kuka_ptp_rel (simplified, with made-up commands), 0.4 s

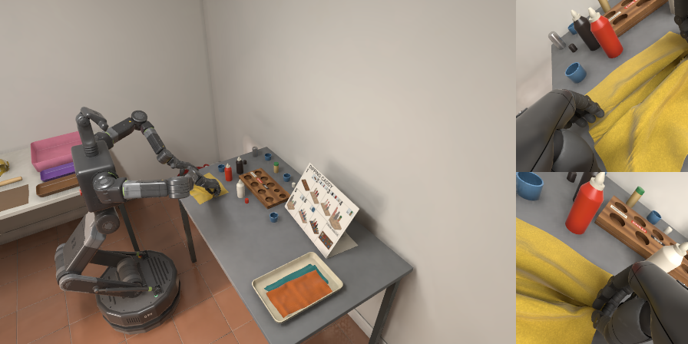R joints 98 33 -119 98 45 -48 90, 560 -119 31, 3 9 -100, 100 2 3, 0, tips 16 44 121, 21 59 124, 4 58 124, -13 56 121, -28 58 109. L joints 100 32 -121 114 36 -60 107, 491 81 41, 7 -10 -99, -100 2 -7, 81, tips 15 1 124, 21 -94 126, 4 -95 125, -12 -95 122, -28 -97 106. Torso joints 267. Base. Camera 59 -1609 1281, 39 71 -58, 87 -49 -2

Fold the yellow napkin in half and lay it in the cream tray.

L: PTP_REL {A1 -0.43, A2 -0.73, A3 0.79, A4 -5.33, A5 4.44, A6 2.21, A7 -2.79}
L: GRIP(50.8)
L: SET_thumb({thumb_x 0.0, thumb_y -14.3, thumb_z 0.0})
L: SET_index({index_x -0.1, index_y 14.8, index_z 0.3})
L: SET_middle({middle_x 0.1, middle_y 16.0, middle_z 0.0})
L: SET_ring({ring_x -0.2, ring_y 11.4, ring_z 0.0})
L: SET_little({little_x 0.6, little_y 10.3, little_z 2.5})
